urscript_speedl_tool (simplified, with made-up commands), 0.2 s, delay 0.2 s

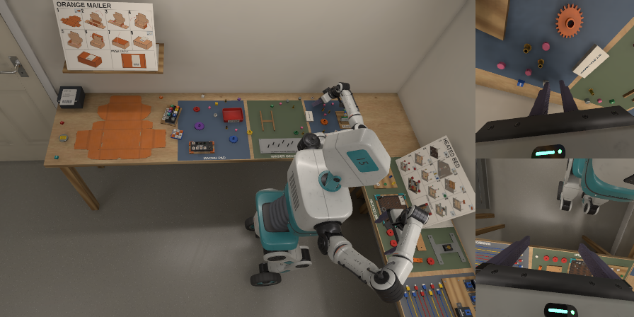R 766 1329 432, 0 100 0, -8 0 100, 128. L 651 1556 1360, -29 91 31, -74 0 -67, 25. Base. Camera 2394, 8 86 51, 100 -10 0

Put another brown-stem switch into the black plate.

right: speedl(in_tool([0.000, 0.000, 0.000, 0.00, 0.00, 0.00]), a=5)
right: rq_move(0)
left: speedl(in_tool([-0.063, -0.058, 0.053, 0.00, 0.00, 0.00]), a=5)
left: rq_move(205)
set_base([0.000, 0.000, 0.00])
